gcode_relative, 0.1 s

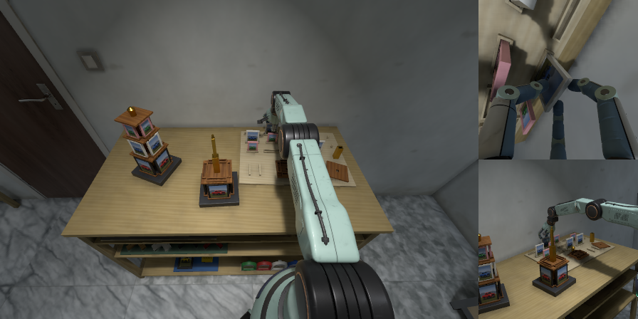R 675 -485 89, 40 -29 -87, 70 -52 49, 34, tips 0 -25 146, 21 12 146, -22 13 146. Base. Head -34 47. Camera 35 166 764, 56 -38 -74, -56 -83 0

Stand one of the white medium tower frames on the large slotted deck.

G91 G1 X0.0 Y0.0 Z0.0 A0.0 B0.0 C0.0 S24.8
